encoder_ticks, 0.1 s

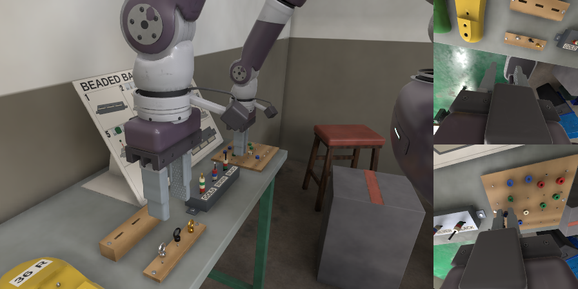R joints -2 45 34 73 0 27 3, 493 -171 39, 1 0 -100, 0 -100 0, 11. L joints 13 20 31 100 0 28 -13, 416 269 159, 1 0 -100, 0 -100 0, 40. Torso joints 759. Base. Camera 206 540 389, 42 -82 -40, -89 -46 1
2021,2565,2436,2881,2044,2352,2079,11,2193,2279,2396,3191,2049,2365,1903,40,759,0,0,2048

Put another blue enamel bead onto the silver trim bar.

2012,2513,2428,2911,2044,2384,2088,0,2193,2279,2396,3191,2049,2365,1903,40,759,0,0,2048
